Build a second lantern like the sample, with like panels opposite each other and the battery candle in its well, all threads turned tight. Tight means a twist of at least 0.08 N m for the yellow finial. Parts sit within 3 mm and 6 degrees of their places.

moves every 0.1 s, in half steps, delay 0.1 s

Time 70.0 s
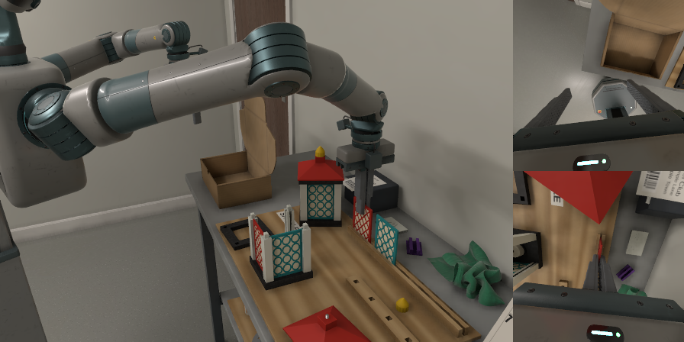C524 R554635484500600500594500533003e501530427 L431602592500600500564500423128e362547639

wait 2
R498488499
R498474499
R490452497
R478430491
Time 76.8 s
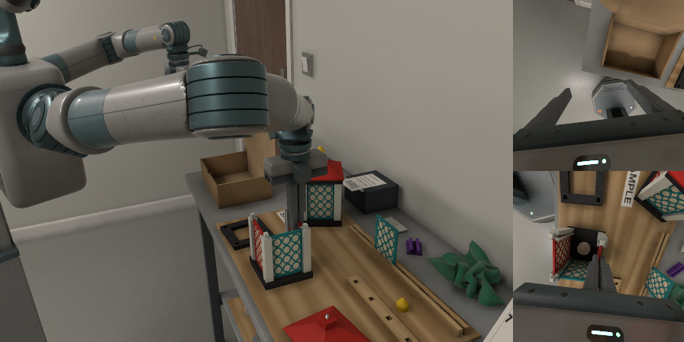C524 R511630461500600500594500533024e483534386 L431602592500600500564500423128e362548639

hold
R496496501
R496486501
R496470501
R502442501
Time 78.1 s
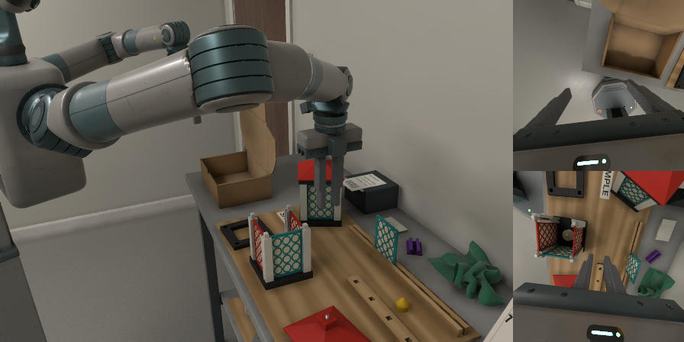C524 R534617461499600500594501533024e487525396 L432602592500600500564500423128e362547639

R644522494
R625536495
R597552497
R563566499
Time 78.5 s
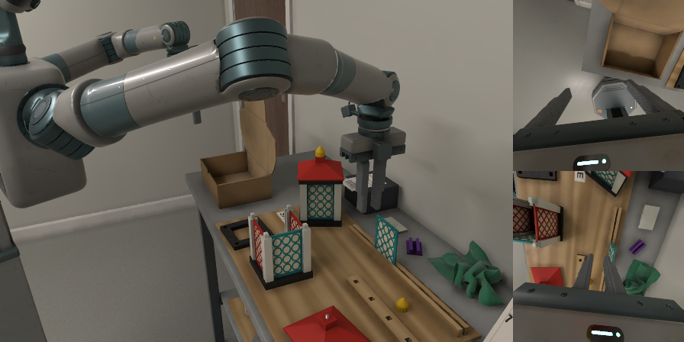C524 R556621460499600500594501533024e495527409 L431602592500600500564500423128e362547639

R534568498e527542535
R513560498
R503546499
R498532499
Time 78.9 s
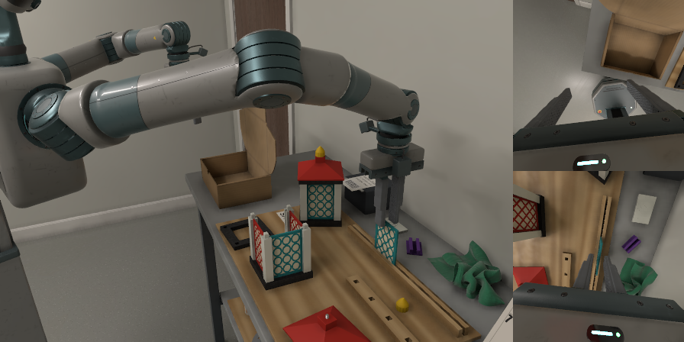C524 R562631460499600500594501533024e498532413 L431602592500600500564500423128e362547639

hold
hold
hold
hold
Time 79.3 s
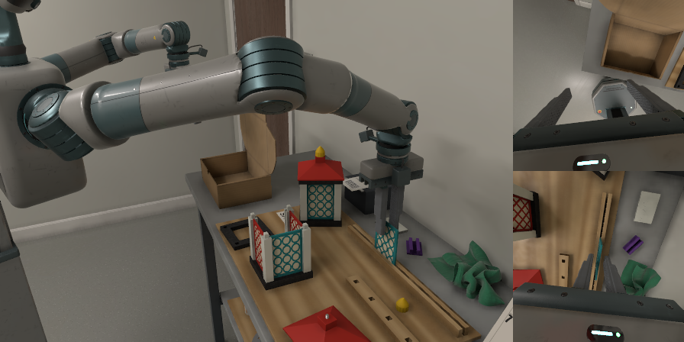C524 R562635460500600500594500533024e498533414 L431602592500600500564500423128e362547639

hold
hold
R496496499500500500476
hold
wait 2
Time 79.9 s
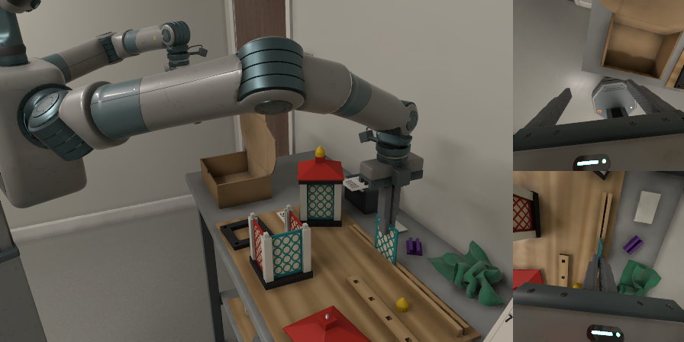C524 R562635460500600500594500533003e498533413 L431602592500600500564500423128e362547639

R497494501
R497480501
R496458501
R489426501500506500500
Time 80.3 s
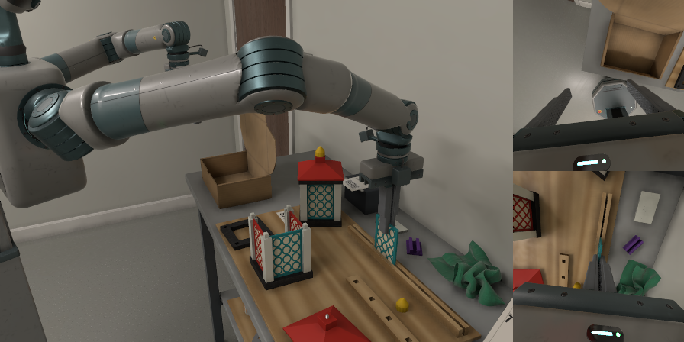C524 R562633460500600500594500533003e498533413 L431602592500600500564500423128e362547639

R479402502500516500500
R450392506500538500500
R422396509500560500500e461444457
R393408515500576500500e455444448
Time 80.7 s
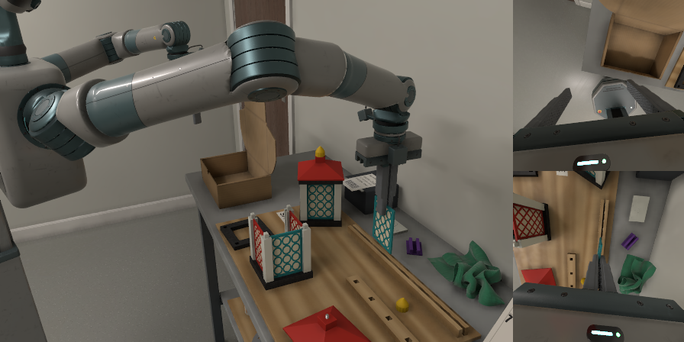C524 R557618461500600500598499519003e493525408 L431602592500600500564500423128e362547639

R376422516499586502500e452450445
R369432518499590502500
R365436517499592502500
R362438518499594502500
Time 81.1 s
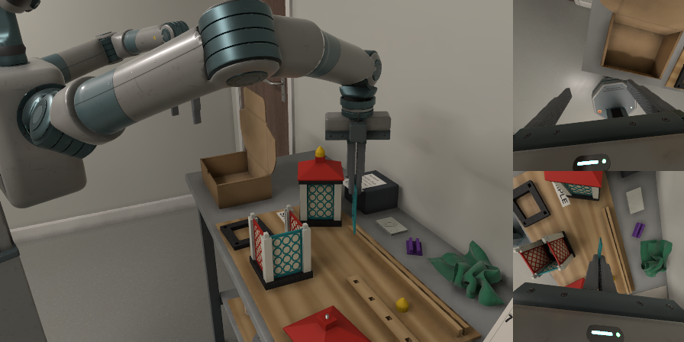C524 R539607463501600500596499474003e486517399 L431602592500600500564500423128e362548639

R362438518499594502500
R361438518499594502500
R362440518499594502500
R367442518499590502500
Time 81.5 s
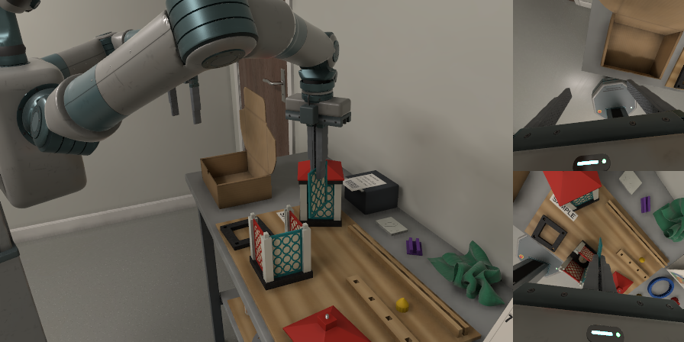C524 R518598465501600500573499431003e477509393 L431602592500600500564500423128e362548639

R374450515499584502500
R389474514501568503500e463454497
R409500512501552503500e477472499
R437522508501534503500e494490505
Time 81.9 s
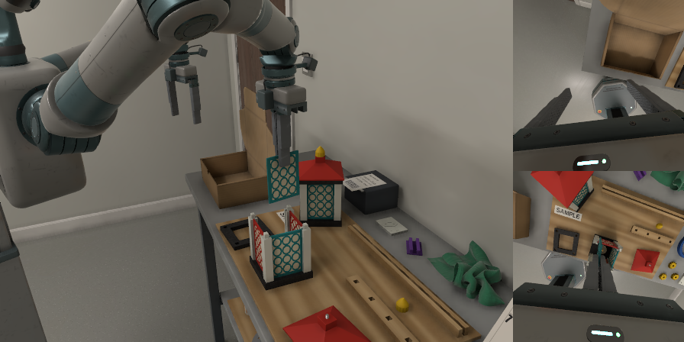C524 R501593467501600500541500409003e470501392 L431602592500600500564500423128e362547639

R463532505499520502500e506498508
R480528502
R491522501500504500500
hold
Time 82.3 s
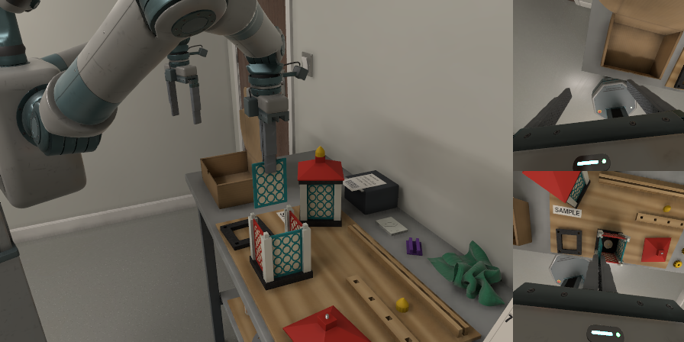C524 R497598468500600500533500406003e471501392 L432602592500600500564500423128e362548639

hold
hold
hold
hold
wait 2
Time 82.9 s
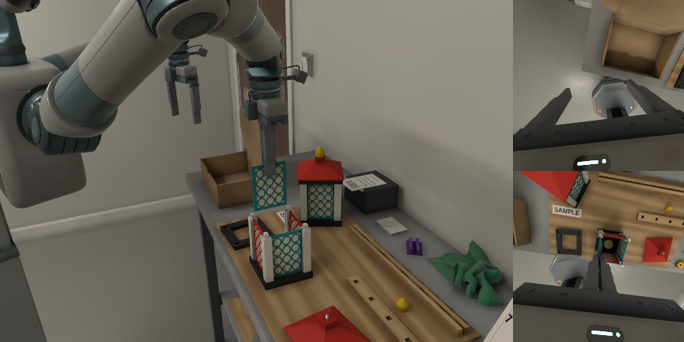C524 R497599468500600500533500406003e471501392 L431602592500600500564500423128e362547639

R498502499
R498506499
R498510499
R496510499
R496512499
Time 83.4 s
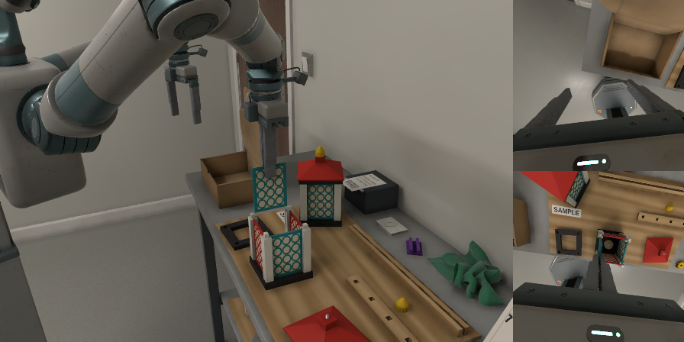C524 R497600468500600500533500406003e471502393 L431602592500600500564500423128e362548639

R496512499
R497512501
R497512501
R497512501
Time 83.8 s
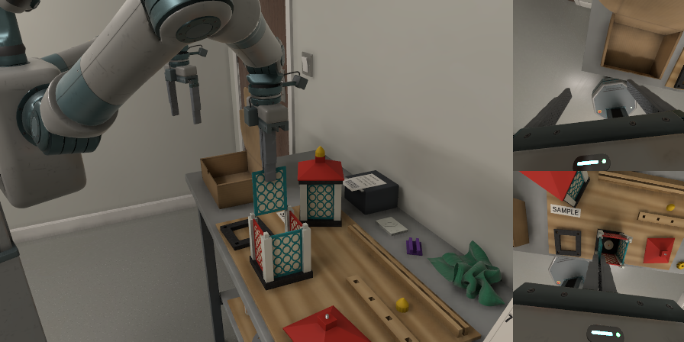C524 R497602468500600500533500406003e472502393 L431602592500600500564500423128e362548639

hold
hold
R496500499
hold
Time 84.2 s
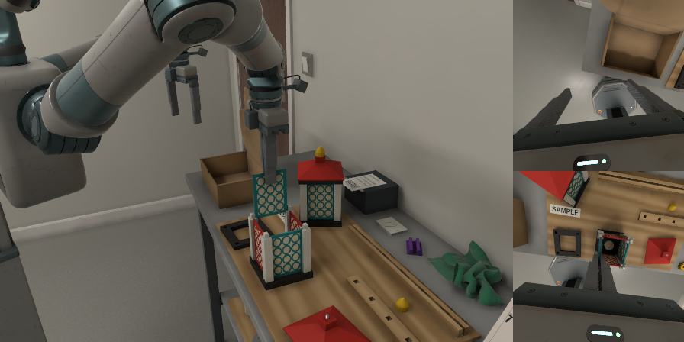C524 R497604468500600500533500406003e473503393 L431602592500600500564500423128e362548639

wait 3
R497512501
R497530501
R498554499
R498574499
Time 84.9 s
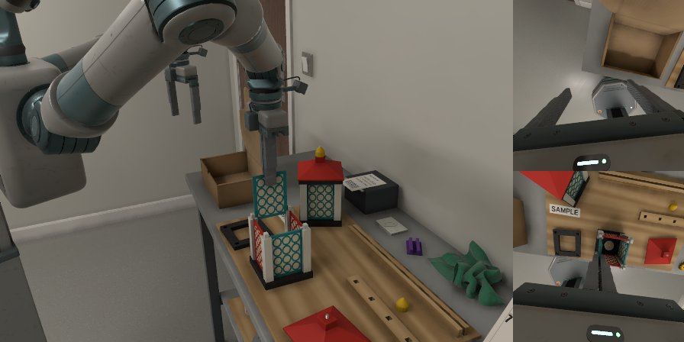C524 R497606468500600500533500406003e474504394 L431602592500600500564500423128e362548639

R496588499
R496594501
R496590501501498498500
R496580501
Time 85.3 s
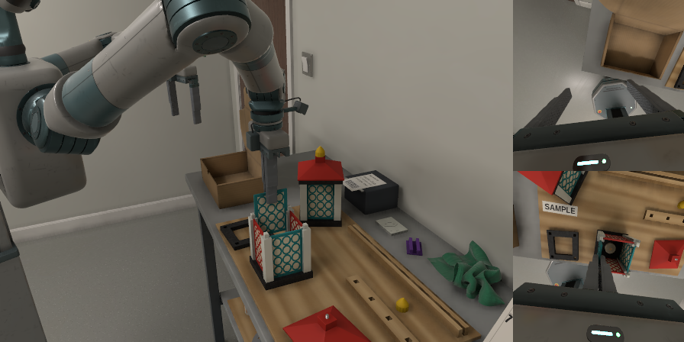C524 R497619468500600500533500406003e480508398 L431602592500600500564500423128e362547639

R496562501
R496542499
R498524499
hold
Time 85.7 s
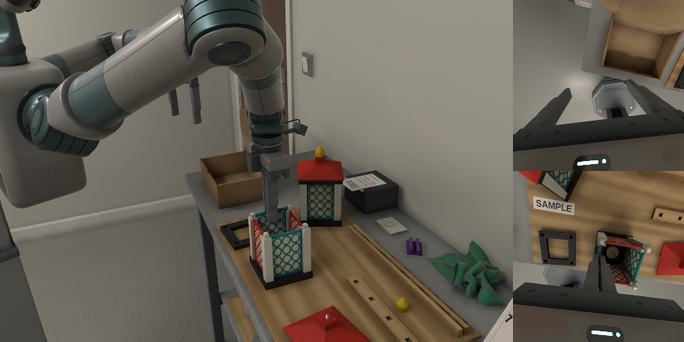C524 R497629468500600500534500406003e484512400 L431602592500600500564500423128e362547639

hold
hold
hold
R497500501500500500540
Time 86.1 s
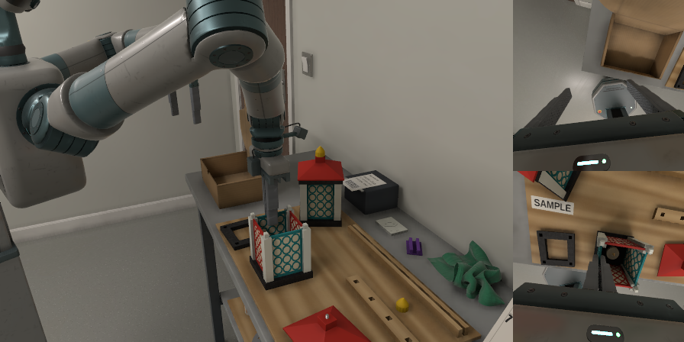C524 R497630468500600500534500406003e484512400 L431602592500600500564500423128e362547639

R497500501500500500540
R497498501500500500540
R496496499501500498540
R496496499501500498540
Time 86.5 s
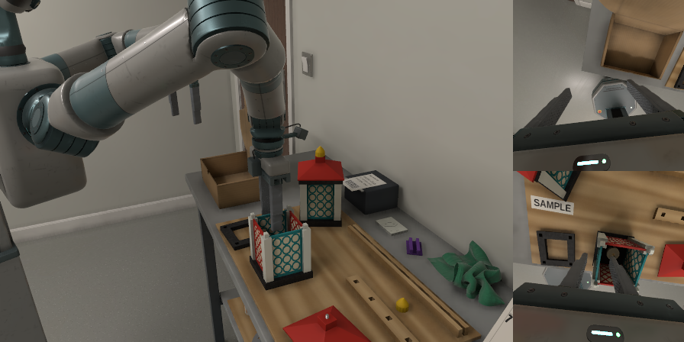C524 R497630468500600500534500406082e484512401 L431602592500600500564500423128e362548639

R496498499500500500540
R498498499500500500537
hold
hold
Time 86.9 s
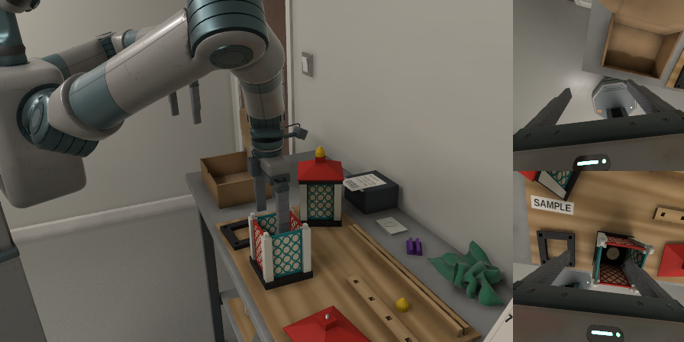C524 R497630468500600500534500406128e484512400 L431602592500600500564500423128e362547639

hold
R496488501
R496472501
R492448506
R486422517
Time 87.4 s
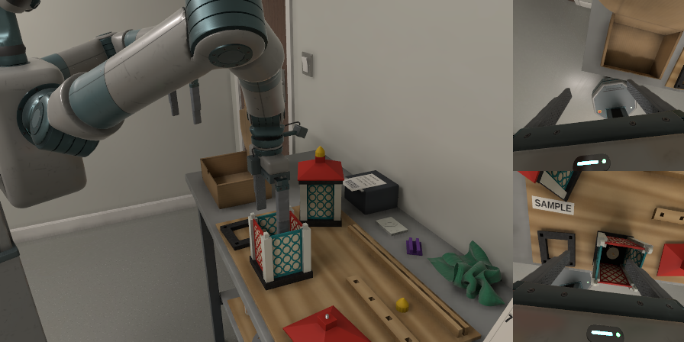C524 R497628468500600500534500406128e483511400 L431602592500600500564500423128e362547639

R472420542500498500500
R456440576
R442478601500496500500
R435514616500494500500
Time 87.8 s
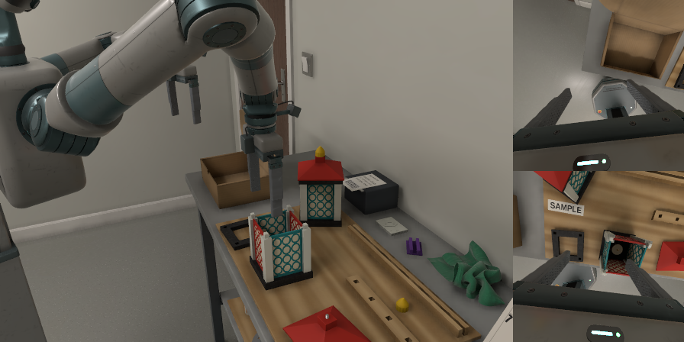C524 R492618477501600500535500406128e481503407 L431601592500600500564500423128e362547639

R436550612499494502500e560504646
R442578601499494502500e575548630
R452598580501494503500e578580608
R464606556502494501500e568586592
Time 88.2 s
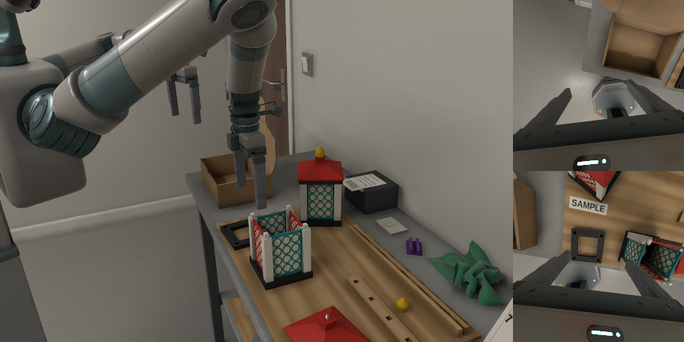C524 R483627492500600498538498407128e490505428 L431602593500600500564500423128e362547639

R476604537e554576575
R485594522
R490576514
R494558506502498501500
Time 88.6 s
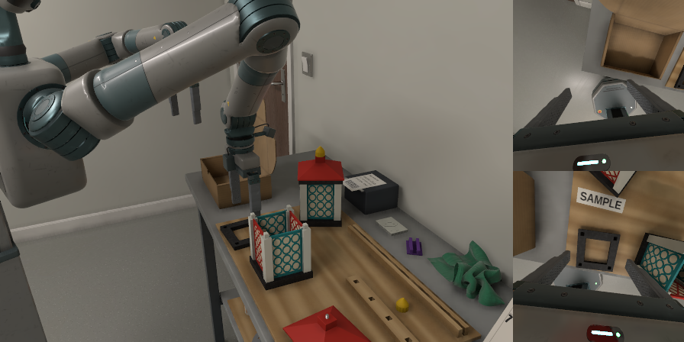C524 R480642497500600499539499408128e497515439 L431602592500600500564500423128e362547639

R496538501
hold
hold
hold
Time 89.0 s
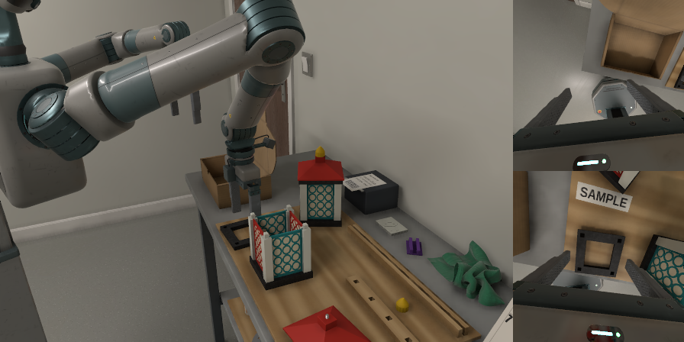C524 R480647497500600500540500408128e499519441 L431602592500600500564500423128e362547639

hold
hold
hold
hold
R498500499
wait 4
R498508499
R498520499
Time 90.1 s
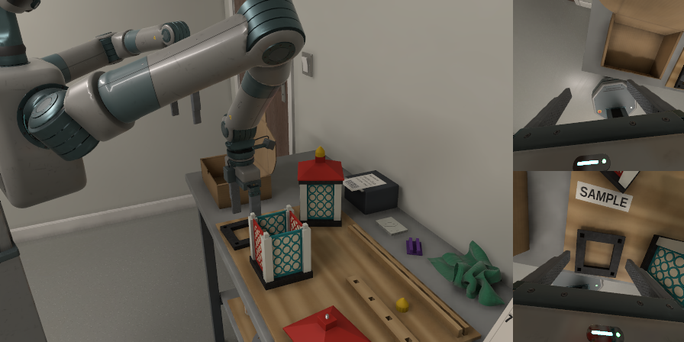C524 R480647497500600500540500408128e499519441 L431602592500600500564500423128e362547639

R498532499501500498500
R500538500
R500536500
R500528500
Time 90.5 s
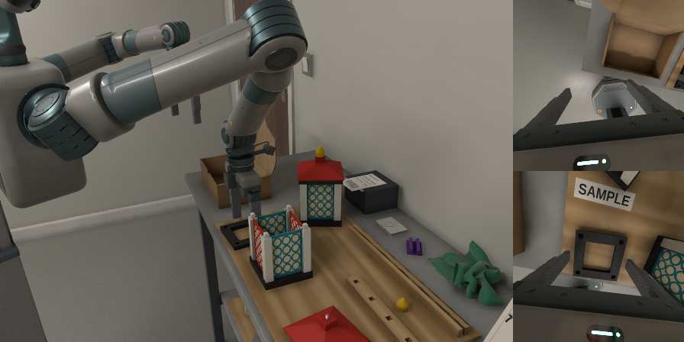C524 R480653497500600500540500408128e501523443 L431602592500600500564500423128e362547639

hold
R498508499
hold
hold
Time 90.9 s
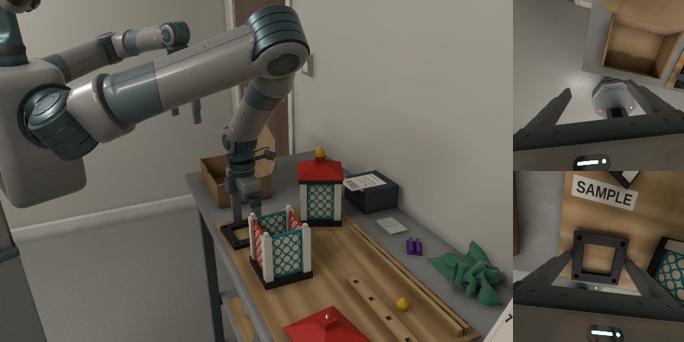C524 R480655497501600500540500408128e501525444 L431602592500600500564500423128e362547639

hold
hold
R496498499500500500475
hold
hold
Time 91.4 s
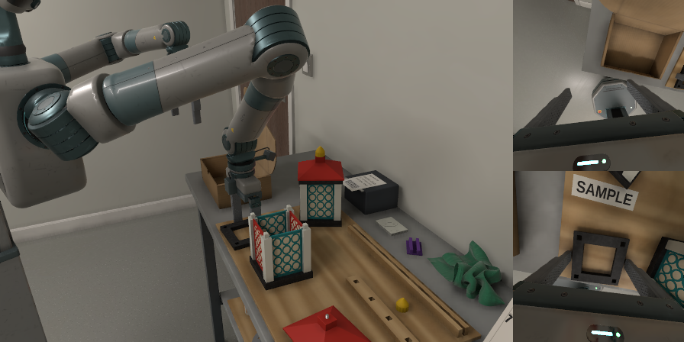C524 R480655497500600500540500408113e501525444 L431602592500600500564500423128e362547639

R498498499
R498490499
R498474499
R498448499
R499416497500502500500
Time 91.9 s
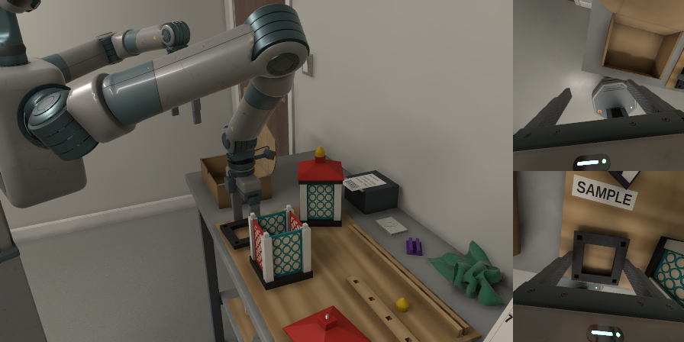C524 R480653497500600500540500408113e501523443 L431602592500600500564500423128e362547639

R500390492
R505370485500504500500
R509362471500504500500
R518362455500504500500
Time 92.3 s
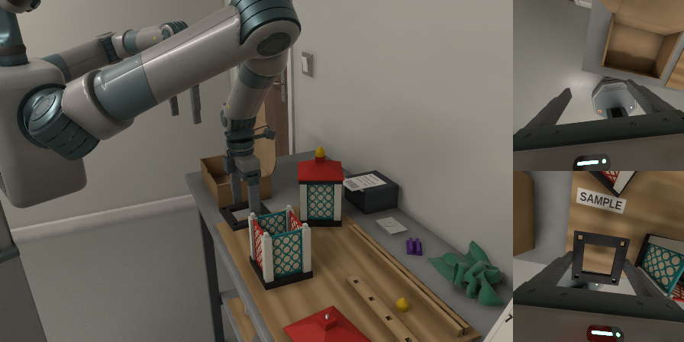C524 R481635496501600500538500408113e495512433 L431602592500600500564500423128e362547639

R527374433500504500500
R537392413499504502500
R548414393497506501500
R554436381
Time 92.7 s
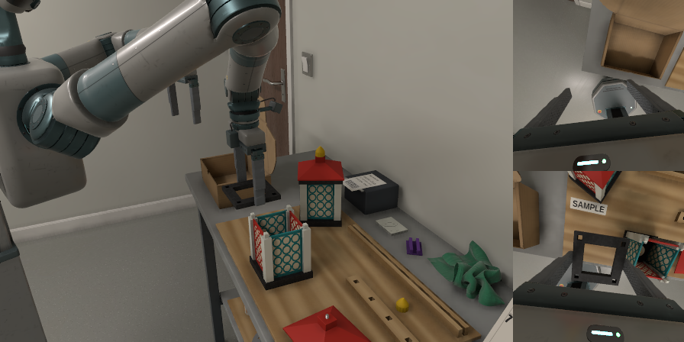C524 R487617485500600501536501407113e486507410 L431602592500600500564500423128e362548639

R555454375498506499500e447564347
R555468377e449582359
R549488388498504499500
R542510404
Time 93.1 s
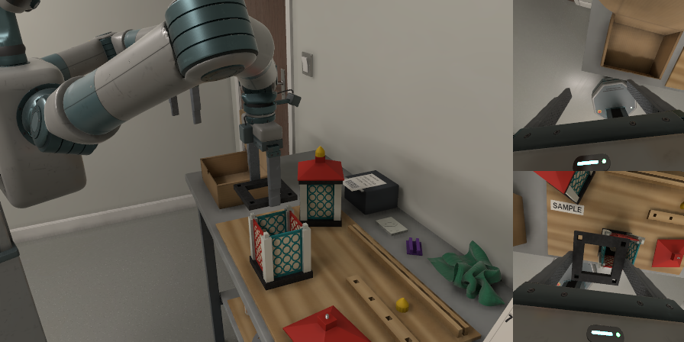C524 R496611467500600502534501406113e478519386 L431602592500600500564500423128e362548639

R532530430
R520540454496502499500
R510540474
R504532487
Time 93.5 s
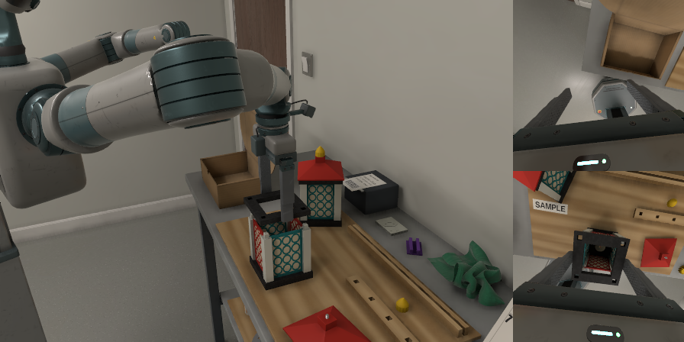C524 R500616458500600500533500406113e476528379 L431602592500600500564500423128e362548639

R500520494
hold
hold
hold
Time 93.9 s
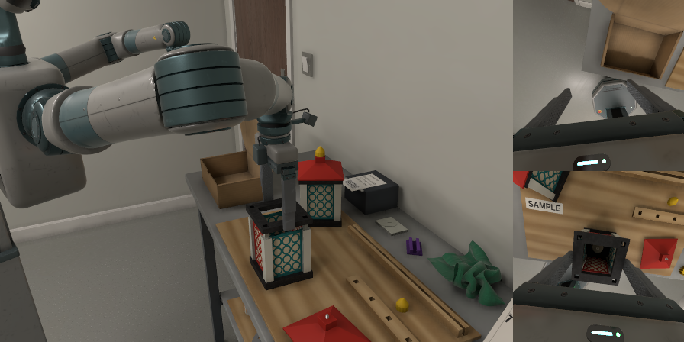C524 R501619457500600500533500406113e476529379 L431602592500600500564500423128e362548639

hold
R496500501
R496502501
R497506501
R497508501
R498510499
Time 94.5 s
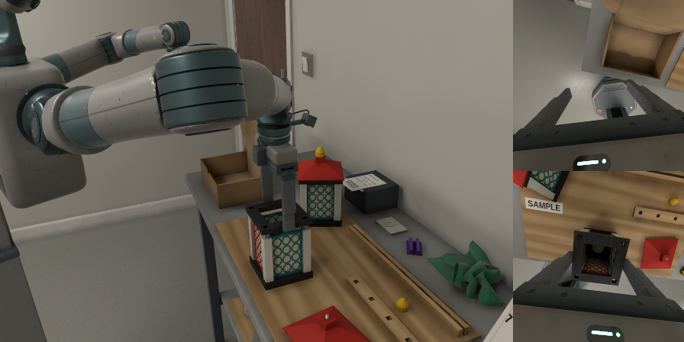C524 R501620457500600500533500406113e476530379 L431602592500600500564500423128e362548639

R496512499
R496514499
R496514499
R496510499
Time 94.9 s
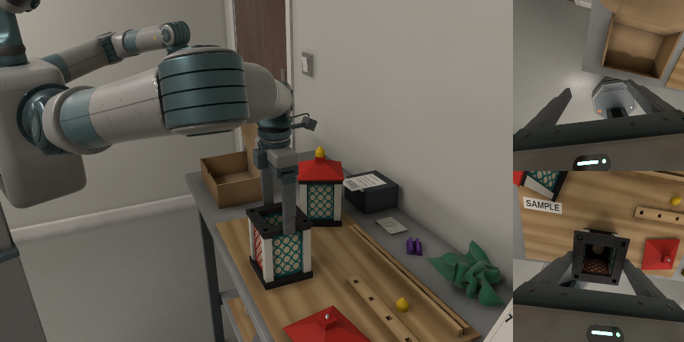C524 R501622457500600500533500406113e477530379 L431602592500600500564500423128e362548639

hold
hold
R498502499
R498498499
